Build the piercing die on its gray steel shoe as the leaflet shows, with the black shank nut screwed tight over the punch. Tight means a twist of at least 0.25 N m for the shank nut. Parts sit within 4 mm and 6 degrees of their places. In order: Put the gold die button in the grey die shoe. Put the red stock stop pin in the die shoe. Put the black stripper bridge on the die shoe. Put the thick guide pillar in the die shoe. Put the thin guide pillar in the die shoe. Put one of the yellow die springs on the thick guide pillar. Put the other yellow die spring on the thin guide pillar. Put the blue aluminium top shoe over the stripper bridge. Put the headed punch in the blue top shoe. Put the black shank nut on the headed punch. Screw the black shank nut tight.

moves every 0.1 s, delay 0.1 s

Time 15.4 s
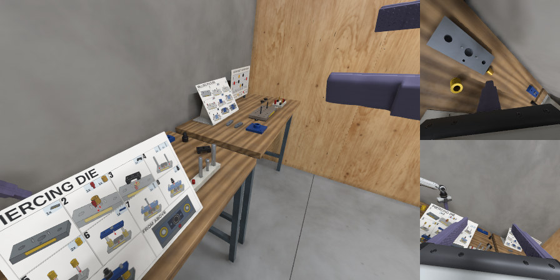C528 R536501299433507574565458563128e619561259 L367600346517586549469458585000e362547239 E505528

L524497505494480481500e503515509
L523496505494482483500e503514511
L521495505494484485500e503511509
L519494505495487488500e503509509
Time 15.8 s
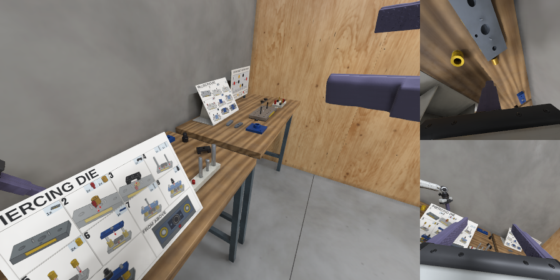C528 R536501299433507574565458563128e619560259 L377598348526585547437477575000e363552243 E505528

L517495504495489490500e503507508
L514496503496491491500e502504507
L510496503497493493500
L507498502498496496500
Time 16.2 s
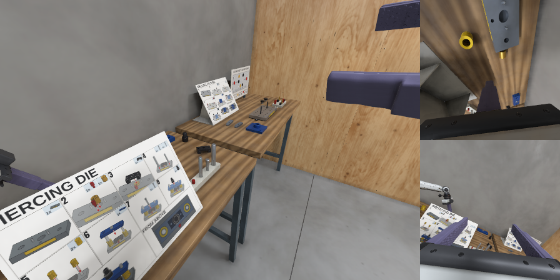C528 R536501299433507574565458563128e619560260 L383595350530584546425491566000e364554246 E505528

L504499501499498498500
hold
hold
L490506507500500500540
